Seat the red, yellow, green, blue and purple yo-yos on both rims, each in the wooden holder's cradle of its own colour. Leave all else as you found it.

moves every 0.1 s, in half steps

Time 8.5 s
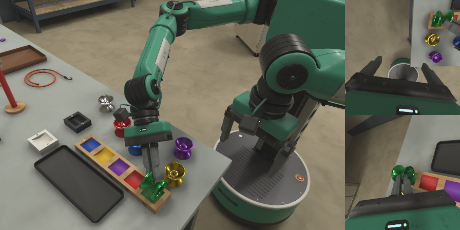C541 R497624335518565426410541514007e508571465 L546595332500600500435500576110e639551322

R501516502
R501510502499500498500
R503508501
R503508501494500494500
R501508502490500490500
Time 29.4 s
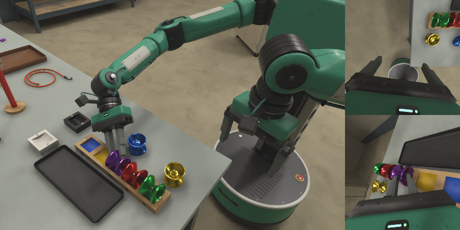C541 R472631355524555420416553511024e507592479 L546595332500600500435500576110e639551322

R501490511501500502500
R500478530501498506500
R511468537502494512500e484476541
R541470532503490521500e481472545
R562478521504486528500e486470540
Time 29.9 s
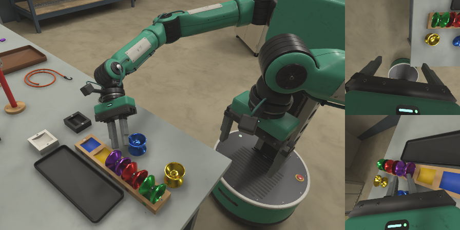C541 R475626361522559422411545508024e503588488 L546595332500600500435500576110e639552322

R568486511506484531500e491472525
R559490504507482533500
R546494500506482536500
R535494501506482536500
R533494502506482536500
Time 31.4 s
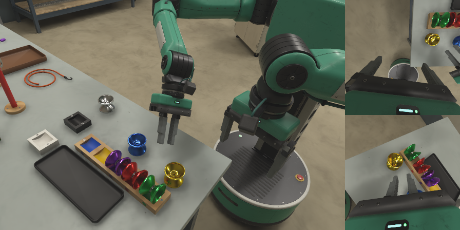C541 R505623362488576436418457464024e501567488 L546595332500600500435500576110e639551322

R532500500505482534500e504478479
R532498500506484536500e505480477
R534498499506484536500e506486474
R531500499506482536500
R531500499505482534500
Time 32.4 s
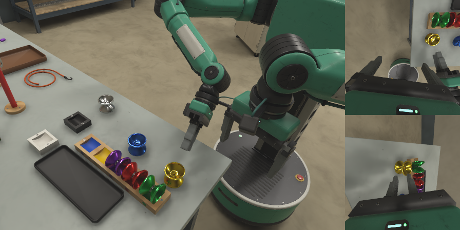C541 R518625359465568436466427441024e504561477 L546595331500600500435500576110e639551322

hold
hold
hold
R493512488
R484528475
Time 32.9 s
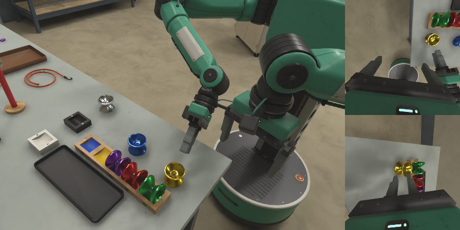C541 R517628357465568436466427441024e504562476 L546595332500600500435500576110e639551322

R482536467
R483534469
R486526476e508516473
R491518484e508508477
R497506490e506502485
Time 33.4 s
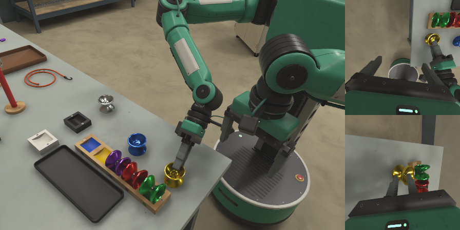C541 R513635350465568436466427441024e506567470 L546595332500600500435500576110e639552322

Re503504494
hold
hold
R502498503501500502476
hold
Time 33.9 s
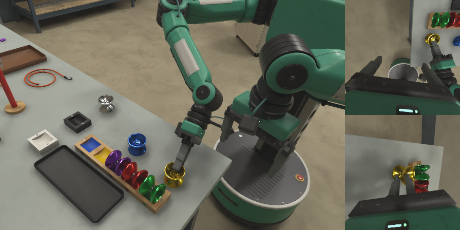C541 R513635350464568436467427440008e507567469 L546595332500600500435500576110e639551322

R501498502
hold
R501496502
R501480502
R501460502
R501442502499502498500
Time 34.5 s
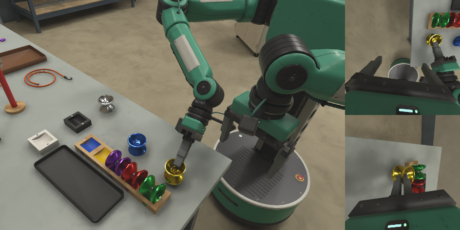C541 R513630350464568436467427440007e506565470 L546595332500600500435500576110e639551322

R501436502498502497500
R497434502497506490500
R493436504495508482500
R487436505493512474500e496474521
R479438507491516468500
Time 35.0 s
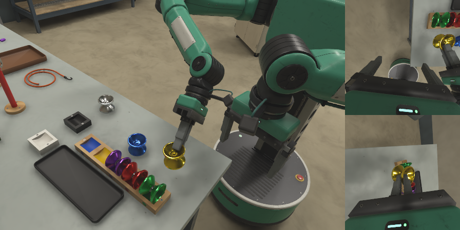C541 R510614351470571436451431447007e505557474 L546595332500600500435500576110e639552322

R466446512492518465500
R456458515492516465500
R448468517491516466500
R442476519490516465500
R440484520491516466500
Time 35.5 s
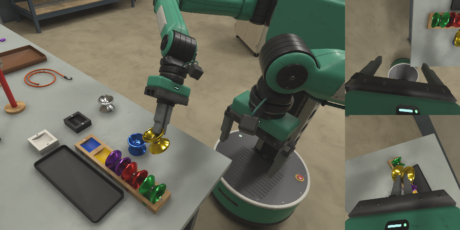C541 R497605355483573434424448461007e503557483 L546595332500600500435500576110e639552322

R439488518491518466500
R439492518492518465500
R438498521492516465500
R440498520491516466500
R440502520491518466500
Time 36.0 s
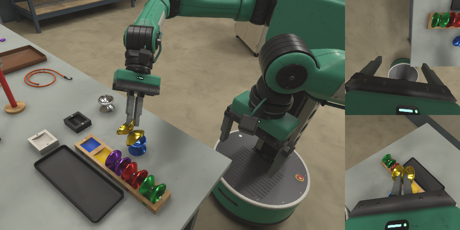C541 R480604359496571430406473478007e501564489 L546595332500600500435500576110e639552322

R440504520491518466500
R442508519491516466500
R443514518491516466500
R445520517492518465500
R456532515492518465500
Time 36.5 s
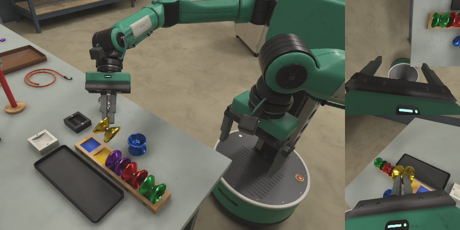C541 R465608364506565425400503494007e501573490 L546595332500600500435500576110e639552322

R467544511491518466500
R482556508491516466500
R493558504491516468500
R498552501493514474500
R501538502495510482500
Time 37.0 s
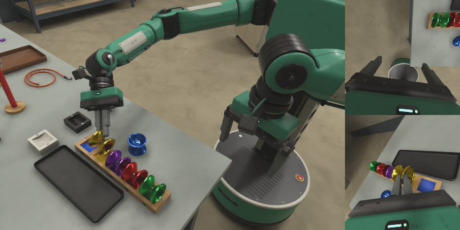C541 R461623365512557419405530507007e503585489 L546595332500600500435500576110e639552322

R503518501497504490500
R503504501
hold
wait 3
R503496501
R504494500
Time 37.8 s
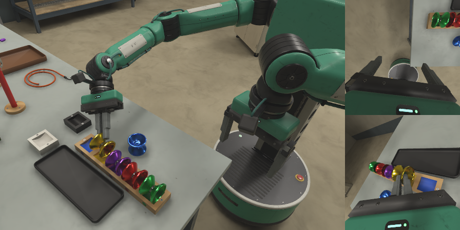C541 R461624365513556418406533507007e503588489 L546595332500600500435500576110e639552322

hold
hold
hold
R501506502499502498500
R503512501
R504514500
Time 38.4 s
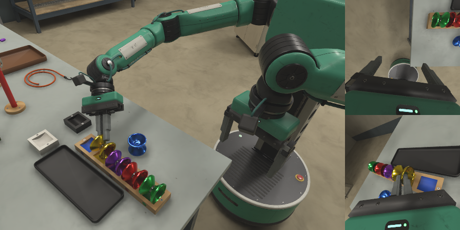C541 R461626365513556418406534508007e503589489 L546595332500600500435500576110e639552322

R503510498
R503510498499500498500
R504508500498500497500
R504508503493500492500
R500508504489500488500
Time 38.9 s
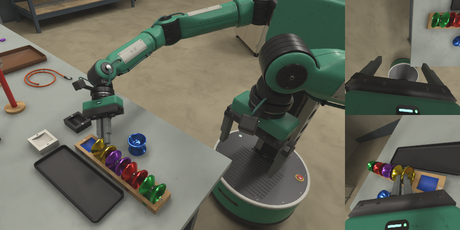C541 R461630365515553416408538507007e504591488 L546595332500600500435500576110e639552322

R497508504489500488500
R497506504491500489500
R499502503494500494500
R502500503
hold
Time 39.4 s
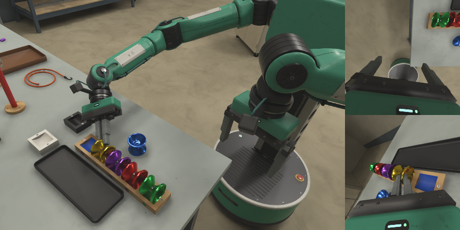C541 R460631365518546413410544505007e505596488 L546595332500600500435500576110e639552322

hold
R501500502502500499517
hold
R503498501
hold
R501490511501500502500
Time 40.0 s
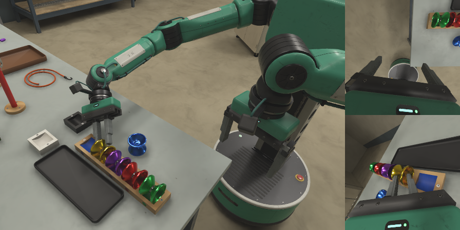C541 R460631365519547414411545505024e505596488 L546595332500600500435500576110e639552322

R497480531503500505500
R499468544507498512500e487472542
R511460544511496519500e483456548
R528462535515494526500
R548476524516494530500
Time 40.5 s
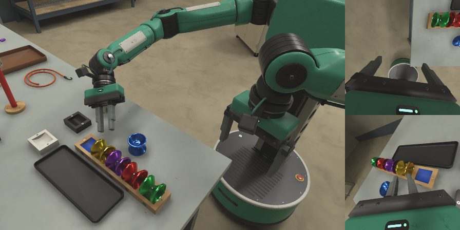C541 R462624375514555418405532506024e502587500 L546595332500600500435500576110e639551322

R552488515517494531500
R543494511518494533500
R534494508518492533500
R531496506517492531500
R532496505517494531500
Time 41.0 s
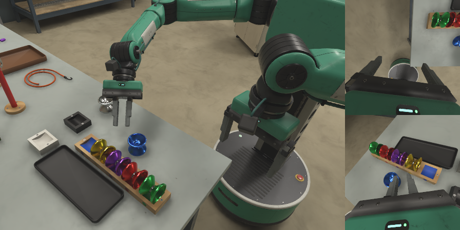C541 R472622377500570428400502502024e500575505 L546595332500600500435500576110e639551322

R532496505518494533500
R532496505518494533500
R532498505520494532500
R532498508520494532500
R531498506518494533500
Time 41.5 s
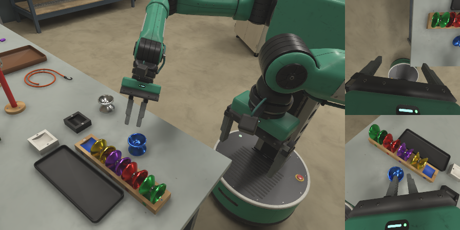C541 R480622378481578441404472495024e500566503 L546595332500600500435500576110e639551322

R531498506517494531500e502470478
R531498506517494531500
R531498506518494533500
R532502508518494533500
R531500506518494533500
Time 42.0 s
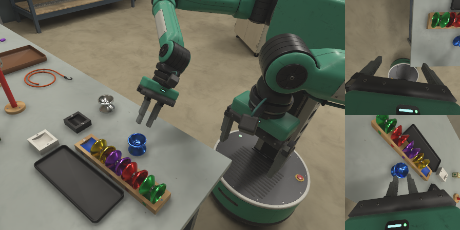C541 R488622380460578451417447483024e500559497 L546595332500600500435500576110e639551322

R531502506518494533500
R532502505517494531500
R531502506517494531500e511480453
R523506504516496530500e510486456
R511514499513496523500
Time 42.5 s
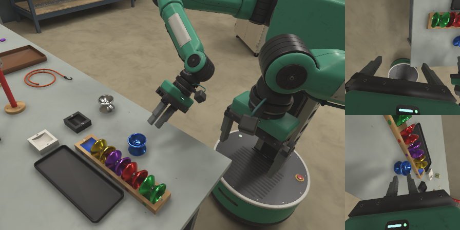C541 R495624381441570461437429469024e502555487 L546595332500600500435500576110e639552322

R501514497508498514500
hold
R500498500501500502500
hold
R503498501
hold
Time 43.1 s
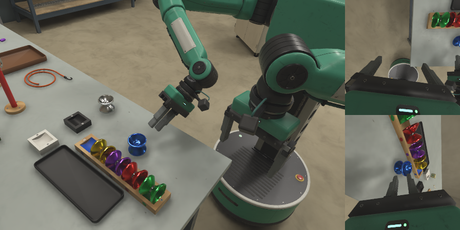C541 R495626380437568463441427465024e503556484 L546595332500600500435500576110e639552322

hold
R501500502
hold
hold
hold
R487512493
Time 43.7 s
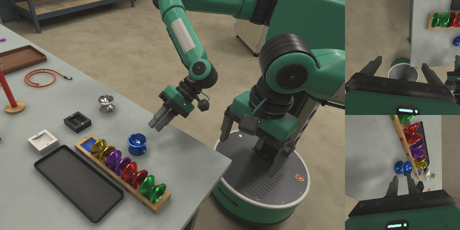C541 R495626380437568463441427465024e503556484 L546595332500600500435500576110e639552322

R473526485
R470534482
R471534484
R476526486
R483518491
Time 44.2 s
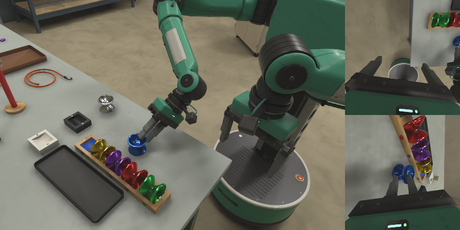C541 R487635376437568463441427465024e503562481 L546595332500600500435500576110e639552322

R493506495
hold
R501498502
hold
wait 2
R503498501500500500476
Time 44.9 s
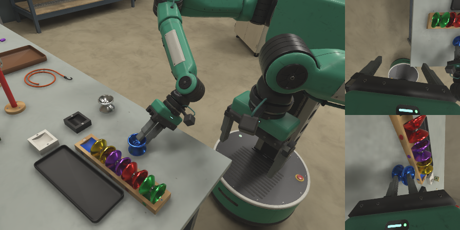C541 R486635375437568463441427465023e503562480 L546595332500600500435500576110e639552322

hold
hold
hold
R501488502498500497500
R501470502495502491500
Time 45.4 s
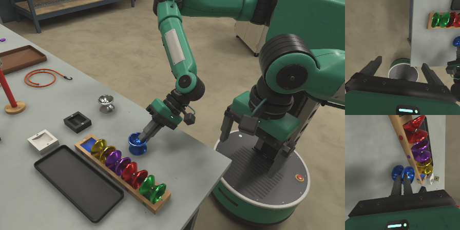C541 R486634375438569462440428466007e503562481 L546595332500600500435500576110e639552322

R498448501491504484500e497474520
R499436503487506477500
R499434503484506472500
R497434502483506469500
R492436502483506469500
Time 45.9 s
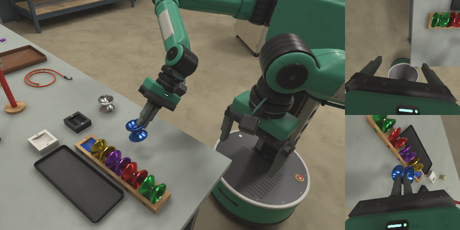C541 R485618376453577456423440478007e502556489 L546595332500600500435500576110e639552322

R485436502483506469500
R478442501483506469500
R466448501483506469500
R454460500483508469500e497506520
R446472498483508469500
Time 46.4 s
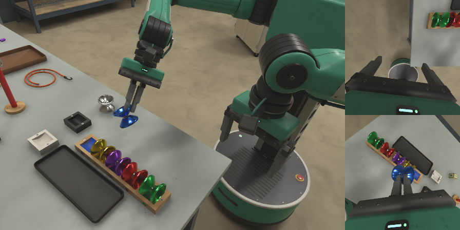C541 R476605375473580446407463492007e501556497 L546595332500600500435500576110e639552322

R442482498481506469500
R437490498481506469500
R437496498483506469500
R439502497484508470500
R442510498482508471500
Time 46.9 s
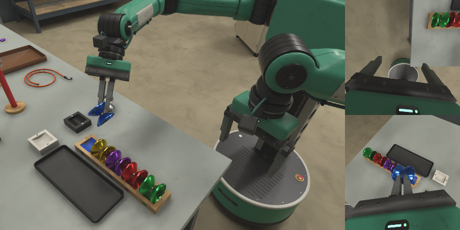C541 R459605375492575435400490502007e500564497 L546595332500600500435500576110e639552322

R444518499481508469500
R453530498483506469500
R468544500483506469500
R479554500484508470500
R489558501484508470500
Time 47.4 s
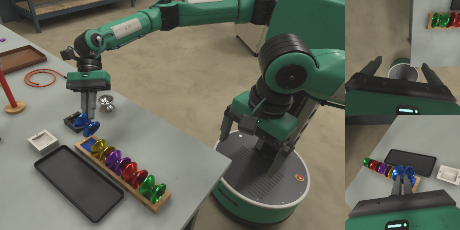C541 R449616374508564424402520507007e501577492 L546595332500600500435500576110e639552322

R497554502484506475500
R502546503487504480500
R504528503493502488500
R503510501497502495500
hold
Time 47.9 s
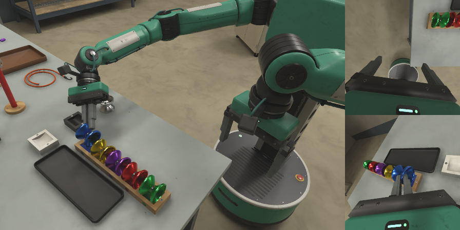C541 R449625375513556418406533508007e503587490 L546595332500600500435500576110e639552322

hold
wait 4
R504494500
hold
hold
hold
